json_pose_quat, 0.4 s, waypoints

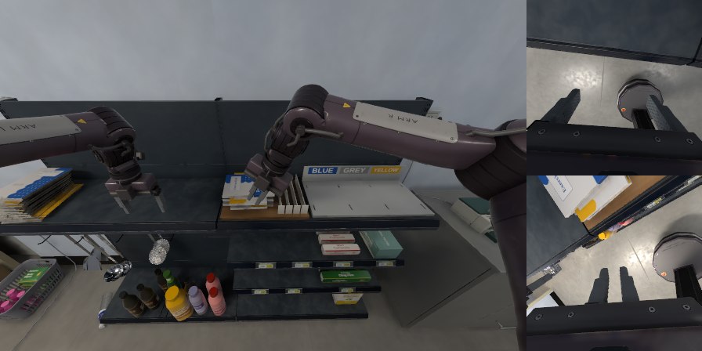R 517 6 1249, 11 39 -92, -43 -81 -39, 16. L 558 355 1181, 0 0 -100, 0 -100 0, 100. Base. Camera 146 -2 1593, 81 -4 -58, -4 -100 0
{"right": {"position": [0.517, 0.006, 1.249], "rotation": [0.204, -0.952, 0.227, -0.009], "gripper": 0.016}, "left": {"position": [0.558, 0.355, 1.181], "rotation": [0.002, 1.000, 0.001, -0.001], "gripper": 0.100}, "base": [0.000, 0.000, 0.000]}

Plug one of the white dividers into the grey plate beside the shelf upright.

{"right": {"position": [0.542, 0.007, 1.251], "rotation": [0.092, -0.983, 0.087, -0.135]}, "left": {"position": [0.558, 0.355, 1.182]}}
